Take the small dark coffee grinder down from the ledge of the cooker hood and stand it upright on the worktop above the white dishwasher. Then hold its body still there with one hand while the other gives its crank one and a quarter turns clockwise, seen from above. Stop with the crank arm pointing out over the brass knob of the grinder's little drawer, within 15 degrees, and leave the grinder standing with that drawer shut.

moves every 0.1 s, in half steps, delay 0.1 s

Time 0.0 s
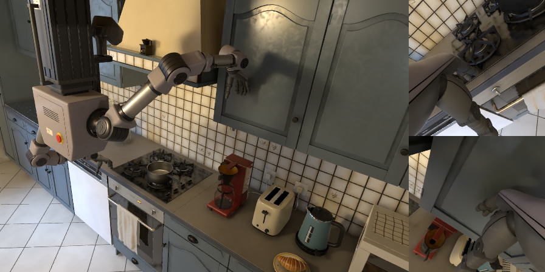C525 R542591576500600500561500579096t515488623i526605624m505606625r484606622l460602603e476551495 L348766652500600500439500421096t515512623i526395624m505394625r484394622l460398603e296695565

hold
R507492472502500491500
R515478430506502478500
R517470409513500471500
R514472416514496467500
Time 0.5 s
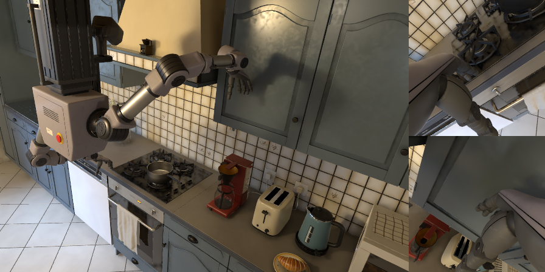C525 R545588566510599503561491579096t515488623i526605624m505606625r484606622l460602603e475551487 L348766652500600500439500421096t515512623i526395624m505394625r484394622l460398603e296694565

R509476431516490466500
R502478449516488468500
R498480466517486470500
R494478477519484470500
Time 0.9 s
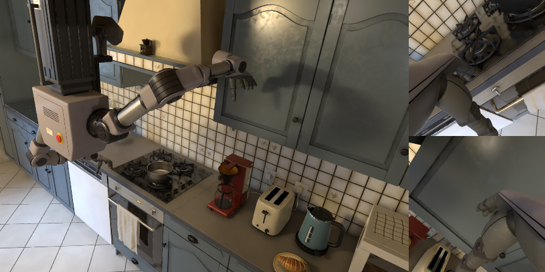C525 R547583554533593517550467580096t515488623i526605624m505606625r484606622l460602603e475559463 L348766652500600500439500421096t515512623i526395624m505394625r484394622l460398603e295694565

R489478486519484470500
R487478494519484472500
R484478501519484472500
R482476503519482472500
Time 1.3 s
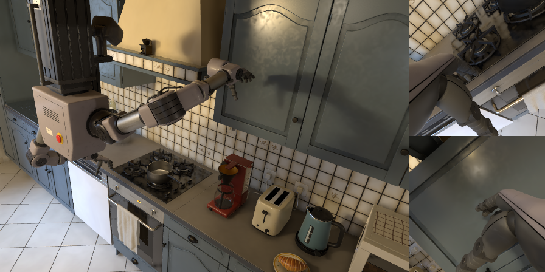C525 R545577552550580535530446579096t515488623i526605624m505606625r484606622l460602603e477572450 L348766652500600500439500421096t515512623i526395624m505394625r484394622l460398603e296694565

R483474505519482472500
R481472510521484472500
R480470512521484472500
R478470512521484472500
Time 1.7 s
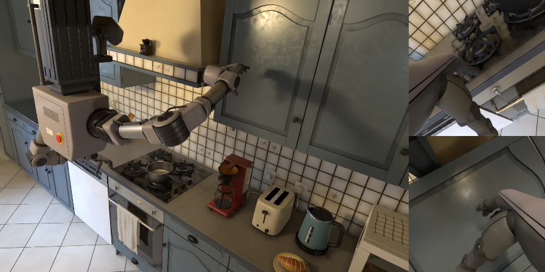C525 R541571554560561552508431572096t515488623i526605624m505606625r484606622l460602603e481587445 L348766652500600500439500421096t515512623i526395624m505394625r484394622l460398603e296695565

R480470512523486471500
R480470512523486473500
R482470512523486473500
R486470513523488471500e535588542
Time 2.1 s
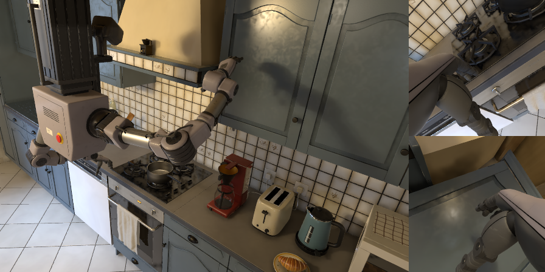C525 R537563557564538567485421560096t515488623i526605624m505606625r484606622l460602603e487604447 L348766652500600500439500421096t515512623i526395624m505394625r484394622l460398603e296695565

R489474516523490471500
R492478520519490472500
R491482528515488471500
R487486537508486470500
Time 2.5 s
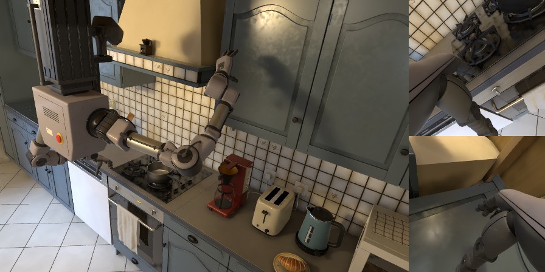C525 R534556562563511577460419544096t515488623i526605624m505606625r484606622l460602603e497628464 L348766652500600500439500421096t515512623i526395624m505394625r484394622l460398603e296695565

R480488543503486471500
R467486551498484468500
R457484551492482467500
R450482548488484468500
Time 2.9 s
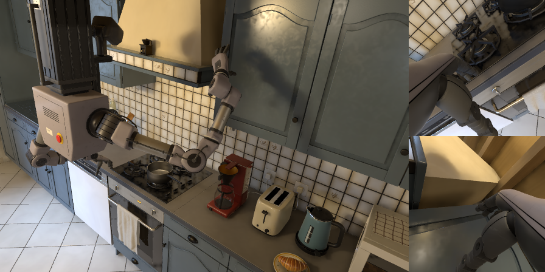C525 R529553571555499583440430539096t515488623i526605624m505606625r484606622l460602603e501636482 L348766652500600500439500421096t515512623i526395624m505394625r484394622l460398603e296695565

R447478543485486466500
R446478537482488469500
R445478531480490469500
R446476527476494470500
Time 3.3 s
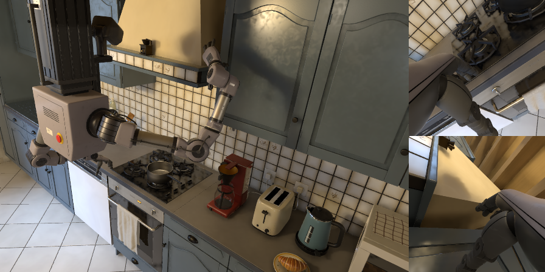C525 R517548581546497589422452539096t515488623i526605624m505606625r484606622l460602603e502633502 L348766652500600500439500421096t515512623i526395624m505394625r484394622l460398603e296695565

R449474520474498472500
R452472513473502475500
R452470505471506475500
R458468496472510479500
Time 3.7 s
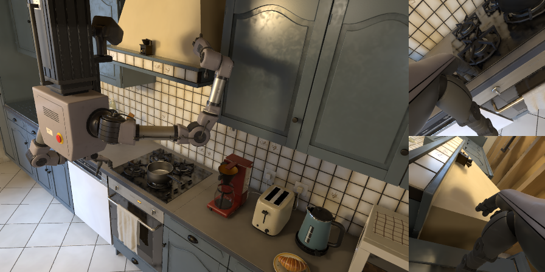C525 R506543585546504589414477546096t515488623i526605624m505606625r484606622l460602603e502622517 L348766652500600500439500421096t515512623i526395624m505394625r484394622l460398603e296695565

R462464485470516483500
R467460476471522487500
R477470476478518492500
R489486486
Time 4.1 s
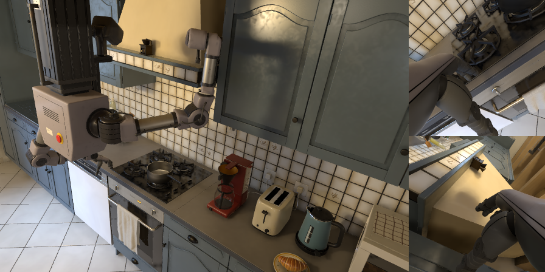C525 R499536581558515580419498559096t515488623i526605624m505606625r484606622l460602603e499605526 L348766652500600500439500421096t515512623i526395624m505394625r484394622l460398603e296695565

R497498496
hold
hold
B499503500
B498509500
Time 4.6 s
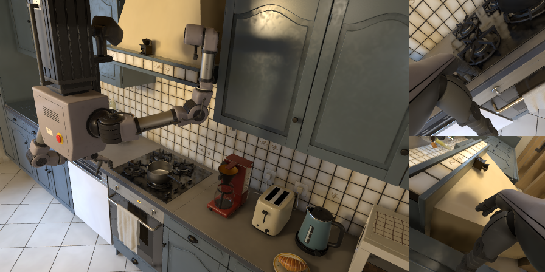C525 R498535580560517578420500560096t515488623i526605624m505606625r484606622l460602603e498600527 L348766652500600500439500421096t515512623i526395624m505394625r484394622l460398603e296695565

B496518500
B494528500
B492537500
B491545501
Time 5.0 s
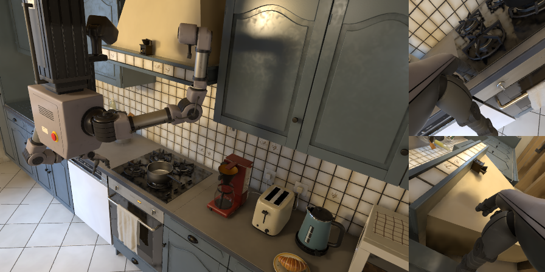C525 R490535584559517579420500560096t515488623i526605624m505606625r484606622l460602603e491601530 L340766655500600500439500421096t515512623i526395624m505394625r484394622l460398603e289695568

B490551501
B488558500
B487562500
B486566500
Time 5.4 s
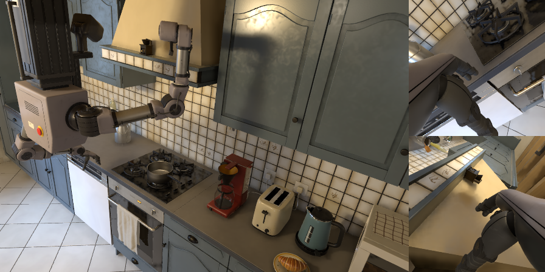C525 R469535594559517579420500560096t515488623i526605624m505606625r484606622l460602603e472601540 L319766666500600500439500420096t515512623i526395624m505394625r484394622l460398603e270695577

B486567501
B486569501
B486568501
B486566500
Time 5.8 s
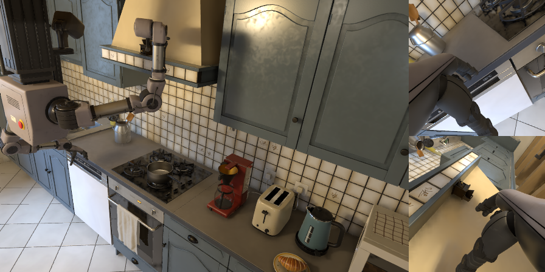C525 R442535607559517579420500560096t515488623i526605624m505606625r484606622l460602603e445601553 L291766679500600500440500420096t515512623i526395624m505394625r484394622l460398603e243695590

B486564500
B487560500
B489555501
B490549501
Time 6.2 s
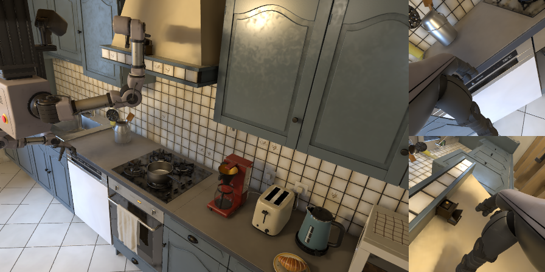C525 R417535619559517579420500560096t515488623i526605624m505606625r484606622l460602603e419601565 L267766690500600500440500420096t515512623i526395624m505394625r484394622l460398603e217695602

B492540500
B493532500
B495523500
B497515500
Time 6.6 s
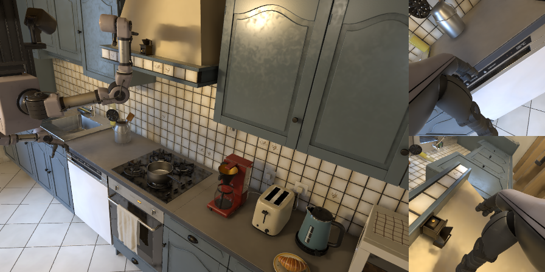C525 R402535626559517579420500560096t515488623i526605624m505606625r484606622l460602603e403601573 L251766697500600500440500420096t515512623i526395624m505394625r484394622l460398603e200695610

hold
hold
hold
hold
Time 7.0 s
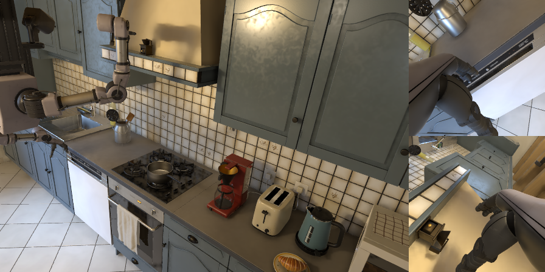C525 R400535627559517579420500560096t515488623i526605624m505606625r484606622l460602603e399601575 L250766698500600500440500420096t515512623i526395624m505394625r484394622l460398603e197695611

hold
hold
R500502500 L500502500
R500510500e500510500 L500510500e500510500
R500524500e500524500 L500524500e500526500
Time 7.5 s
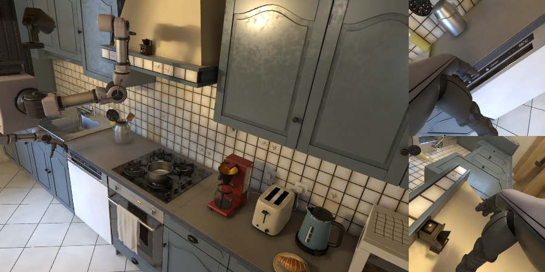C525 R400536627559517579420500560096t515488623i526605624m505606625r484606622l460602603e399601575 L249766698500600500440500420096t515512623i526395624m505394625r484394622l460398603e197695611

R500540500e500540500 L500540500e500538500
R500550500e504550497 L500552500e504544499
R500554500e503554495 L500554500e506546499
R500544500e502546498 L500544498e500542500
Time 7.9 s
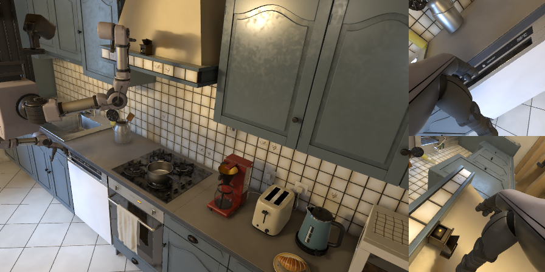C525 R400546627559517579420500560096t515488623i526605624m505606625r484606622l460602603e400611574 L249777698500600500440500420096t515512623i526395624m505394625r484394622l460398603e198704611

R500538500e500540500 L500538500e498540500
R500538500e498538500 L500538500e498540500
R500540500e498540502 L500540500e498542500
R500532500e497532505 L500532500e494542499
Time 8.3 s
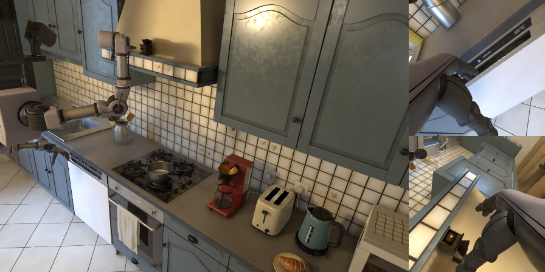C525 R400554627559517579420500560096t515488623i526605624m505606625r484606622l460602603e400618574 L249784698500600500440500420096t515512623i526395624m505394625r484394622l460398603e198711611

R500514500 L500516500e494524499
hold
hold
hold
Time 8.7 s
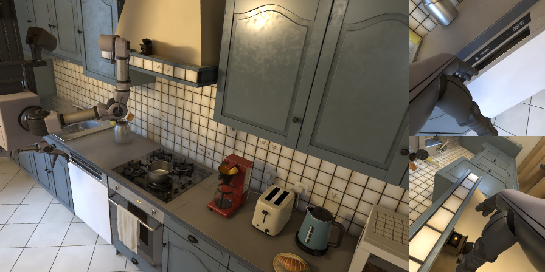C525 R400556627559517579420500560096t515488623i526605624m505606625r484606622l460602603e399622575 L249787698500600500440500420096t515512623i526395624m505394625r484394622l460398603e197716611

hold
R500502500r499506498l499503498 L500500500
Rr499514494l499505497
Rr499514494
Rr499514493l499504497
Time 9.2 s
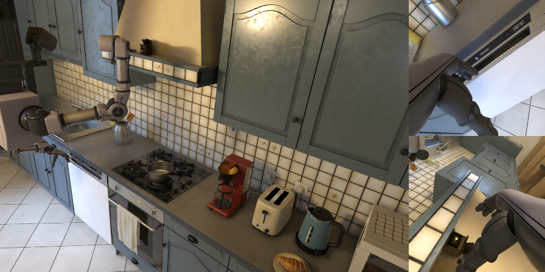C525 R400557627559517579420500560096t515488623i526605624m505606625r483616618l460605601e399622575 L249787698500600500440500420096t515512623i526395624m505394625r484394622l460398603e197716611

Rr499513492l499504497
Rr499513491l499504497
Rr499512490
Rr499510491l499504497
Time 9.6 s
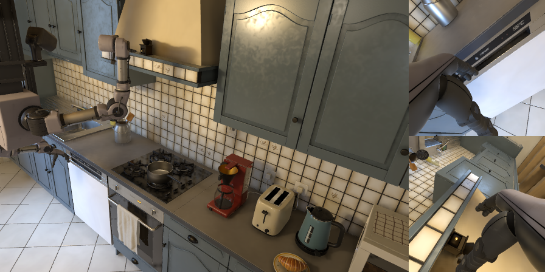C525 R400557627559517579420500560096t515488623i526605624m505606625r481635606l459609599e399622575 L249787698500600500440500420096t515512623i526395624m505394625r484394622l460398603e197716611

Rr499507494l499504497
Rr500504496l499504497
Rr500503497l499504496
Rr500503497l499504496
R505500505r500502499
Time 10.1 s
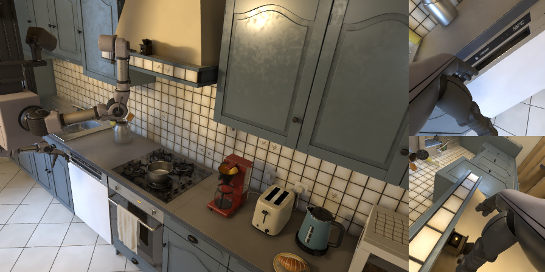C525 R400557627559517579420500560096t515488623i526605624m505606625r480643599l458613595e399622575 L249787698500600500440500420096t515512623i526395624m505394625r484394622l460398603e197716611

R528500531l499504496
R554502561
R565502575500502500500l499504496
R564502569
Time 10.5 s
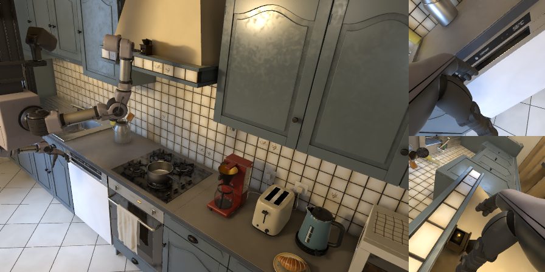C525 R405557634559518579420500560096t515488623i526605624m505606625r480645598l457615593e398622577 L249787698500600500440500420096t515512623i526395624m505394625r484394622l460398603e197716611

R538500542r500500499l499504496
R513500514l499504496 L500500500
Rl499503496
R500500500l499503496
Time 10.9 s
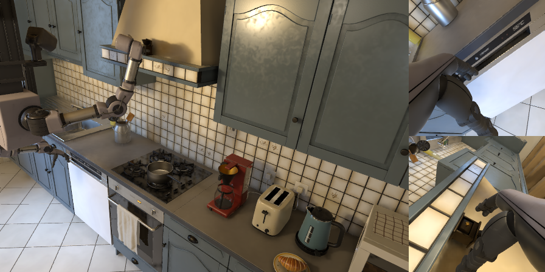C525 R414557644559518578420500560096t515488623i526605624m505606625r480644598l456619589e396621581 L249787698500600500440500420096t515512623i526395624m505394625r484394622l460398603e197716611

R499500506l499503496 Lt500499501i500501501m500502500r500502500l500501501
R498508535 Lt500495501i500505501m500505500r500505500l501504502
R498516564500498500500 Lt500492501i499508501m500508500r501508500l501506503
R506514564l499503496 Lt500490501i499508500m500510500r501510500l501507503
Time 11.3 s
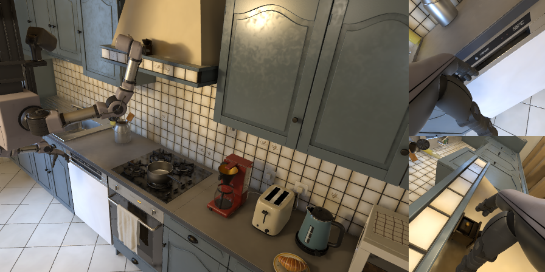C525 R414558646560517578421500561096t515488623i526605624m505606625r480644597l456621587e396622583 L249787698500600500440500420096t515510624i526398626m505396625r484396622l461400604e197716611

R515508550l499503496 Lt500490500i500505498m500511500r501510500l501506503
R518502533l499503496 Lt500490500i500503498m500511500r501510500l501506502
R514502522 Lt500490500i500504499m500511500r501510500l502507502
R508500511 Lt500489500i499507500m500510500r501511500l502508502
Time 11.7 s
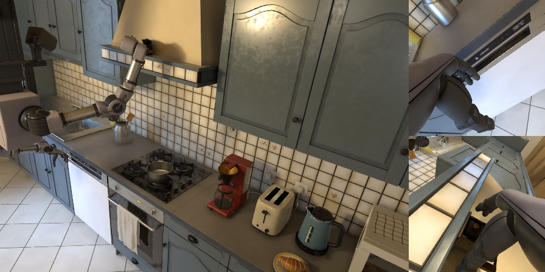C525 R417560658559518579420500560096t515488623i526605624m505606625r480644597l456623585e393622588 L249787698500600500440500420073t515497624i525408625m505410625r485409622l462408608e197716611

Lt500489500i499510500m500510500r501511500l502509501
Lt500490500i499511500m500511500r501511500l502510500
Lt500490500i499511500m500511500r501510500l502510500
Lt500491500i499510500m500505500r500505500l502509500
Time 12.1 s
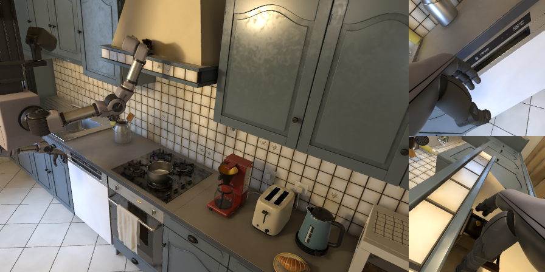C525 R418560659559517579420500560096t515488623i526605624m505606625r480644597l455624584e393621588 L249787698500600500440500420048t515484625i524419625m505423625r487423622l465420610e197716611

Lt500496500i499510500m500505500r500505500l501504500
Lt500497500i500505500m500504500r500504500l501504500
Lt500500499i500501500m500501500l501504500
Lt500490498i500504499m500502499
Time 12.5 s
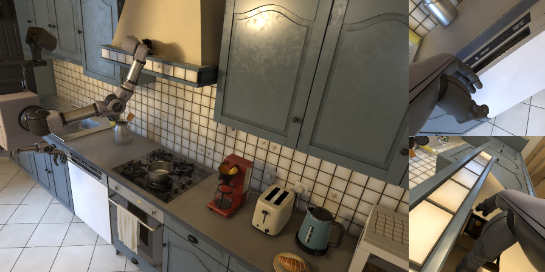C525 R418560659559517579420500560096t515488623i526605624m505606625r480644597l455624584e393621588 L249787698500600500440500420031t515476625i522431625m505431625r487431622l467428610e197716611

Rt500510502m500488501 Lt500498500i500502500m500501500l500501500
Rt499521503i499489503m500485501 Lt500495499i500504499m500502499l500501500
Rt498531504i498485504m500486501 Lt500503501i500500501m500500501
Rt500532502i498485503m500492502 Li500499500
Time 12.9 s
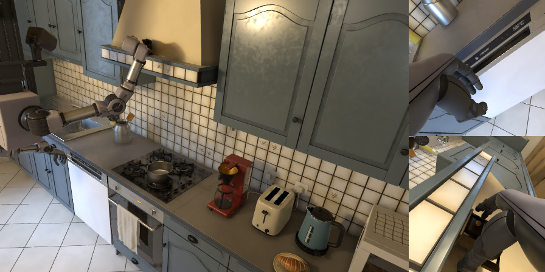C525 R418560659559517579420500560087t515498625i526603625m505596626r480644597l455624584e393621588 L249787698500600500440500420024t515471624i522433625m505433625r487432622l467431610e197716611

Rt502531499i499485502m500492503
Rt504528496i499485501m500492502
Rt504527494i499485500m500490500
Rt505530493i499485500m500488500
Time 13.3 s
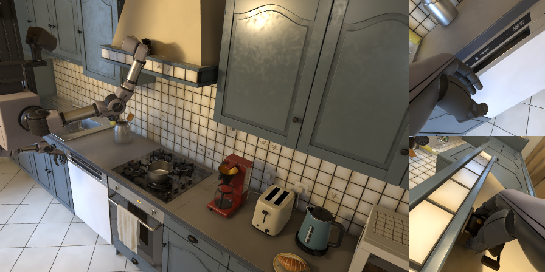C525 R418560659559517579420500560044t514527627i524587629m505586629r480644597l455624584e393621588 L249787698500600500440500420026t515474624i522432625m505432626r487432622l468432610e197716611

Rt505531492
Rt505532491
hold
Rt504531491
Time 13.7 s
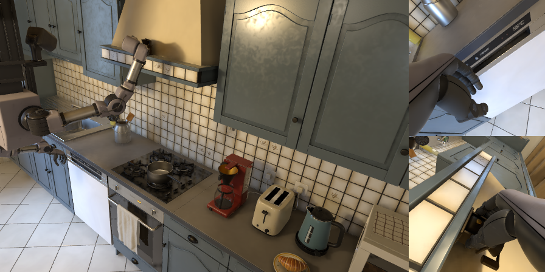C525 R418560659559517579420500560043t515529628i524586629m505586630r480644597l455624584e393621588 L249787698500600500440500420027t515474624i522432625m505432626r487432622l468432610e197716611

Rm500487498
R500498500
R498490500
R492482491
R483474477
R467474453
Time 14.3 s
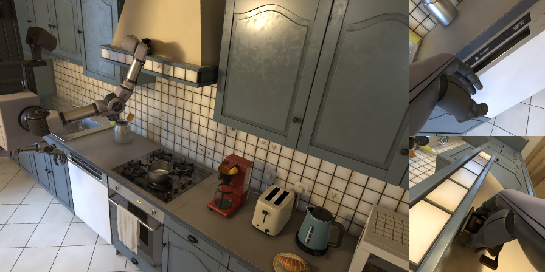C525 R417558659559518579420500560043t515529628i524587628m505587630r480644597l455624584e392620588 L249787698500600500440500420027t515474624i522432625m505432626r487432622l468432610e197716611

R449476432
R440486418
R439494414
R454502437
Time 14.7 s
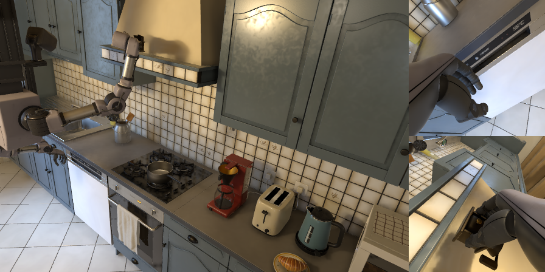C525 R407554645559517579420500560043t516529628i524587628m505586630r480644597l455624584e394619584 L249787698500600500440500420027t515474624i522432625m505432626r487432622l468432610e197716611

R476502468
hold
hold
hold
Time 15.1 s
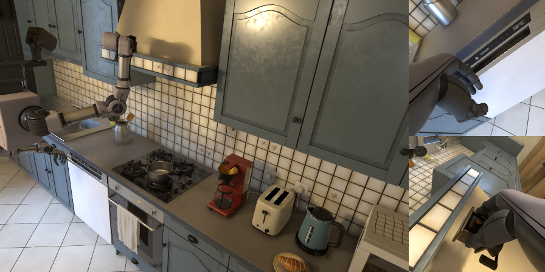C525 R401555637559517579420500560043t516529628i524587628m505586630r480644597l455624584e396620581 L249787698500600500440500420027t515474624i522432625m505432626r487432622l468432610e197716611

hold
Lt507494500m500491499r499491500l498492500
Lt515479496m500490501r499487502l498493501
Lt515469486m500485502r499486502l497488499
Lt512469483m500485502r499485501l497488498
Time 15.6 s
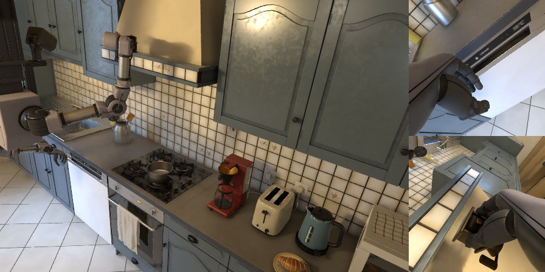C525 R401555637559518579420500560043t516529628i524587628m505586630r480644597l455624584e396620581 L249787698500600500440500420023t523466624i522432625m505425626r487424622l466426610e197716611

Lt508472478m500485501r499485500l497488498
Lt504477478m500485500r499485499l497488497
Lt502481480m500485499r499485498l497488496
Lt502489486m500485498r499485497l497488495
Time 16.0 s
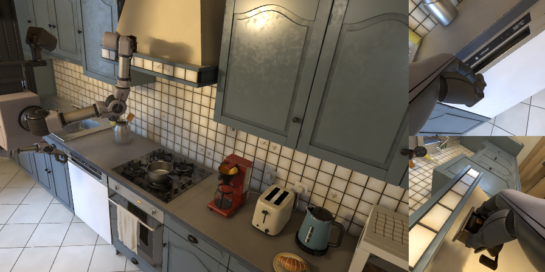C525 R401555637559518579420500560043t516529628i524587628m505586630r480644597l455624584e396620581 L249787698500600500440500420000t537428600i522432625m505406628r485405624l463411608e197716611

Lm500485497r499485496l497489495
Lt503497495m500485496r499486495l498489494
Lt503498496i500501500m500485495r499486494l498490494
Lt503498497m500485494r499486493l498492494
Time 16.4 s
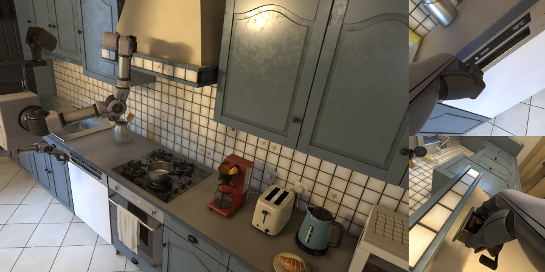C525 R401555637559518579420500560043t516529628i524587628m505586630r480644597l455624584e396620581 L249787698500600500440500420000t540418587i522432625m505386625r483386619l460395601e197716611

R498506500 L504500499502500498500t503499497m500486493r499487492l499494495
R491542504500494500500 L519498494512504490500t503499498m500486492r499487491l499495495
R483582507500490500500 L536496487523508481500t503499497m500486491r499488490l499494494
R479604510500490500500 L541494480529510478500t503499497m500490493r499488489l498493493
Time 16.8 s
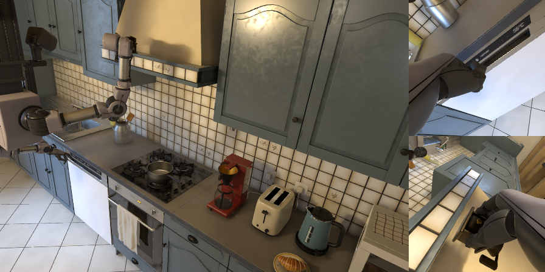C525 R400561638557518580418500558042t516529628i524587628m505586630r480644597l455624584e398629580 L252787698505600506438508422003t545416583i522433625m505365615r481365607l457385593e198716607

R478606510500490500500 L537490483533508480500t503499497m500493495r499492492l499494493
R478606510500490500500 L530486484535504479500t503499497m500495497
R478608510500492500500 L525484481535502481500t503499497
R475608509500492502500 L516480479536500483500t503499497m500497498
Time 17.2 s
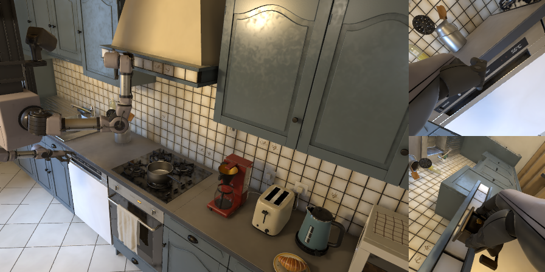C525 R395580640552517584415500553042t516529628i524587628m505586630r480644597l455624584e400645575 L260785695519595526437532429006t548415579i522433625m505355608r480356598l456379586e200716600

R475606509500492502500 L508478478536500485500t503499497m500496497
R475606509500492500500 L502476477536498487500t502498497
R475604509500494500500 L494474477537498489500t502498497m500497498
R475606509498494500500 L487472474539498491500t501498497m500497498
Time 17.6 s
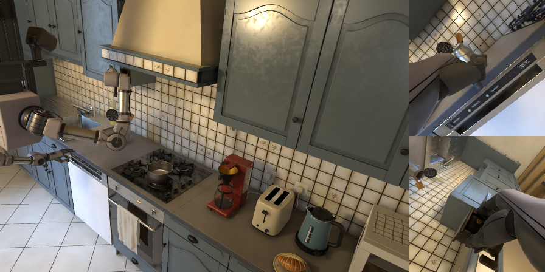C525 R390603642548517586413500549042t516529628i524587628m505586630r480644597l455624584e399665563 L262780692528582549442556440007t552413575i522433625m505351605r480356598l456378585e202715591

R475604509498494500500 L480476471537500493500t501498496m500497497
R474604511500496500500 L480480469536506495500m500498498
R473604509500496500500 L482484471534514496500t501499496
R473602509500496500500 L492490479526524497500t501499497
